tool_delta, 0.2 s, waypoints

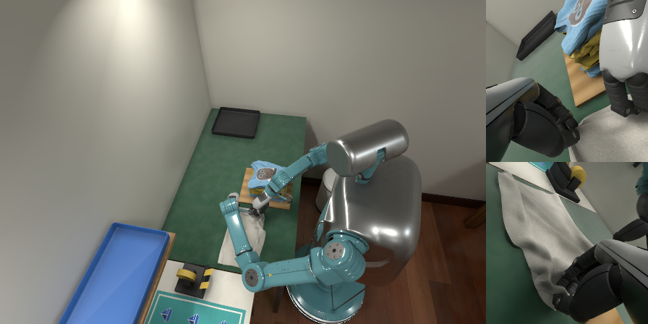R 18 1181 614, -7 100 -3, -91 -7 -41, 6, tips 16 38 122, 21 58 124, 4 61 124. L -94 1149 623, 0 100 -2, 6 -1 -100, 0, tips 16 -42 122, 20 -56 124, 4 -56 124. Base. Camera 1195, -4 78 62, 100 5 0

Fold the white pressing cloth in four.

R499501502500500500494t501509497i499495498m500496499 L499500500t501490496i500508497m501502499 B500500500
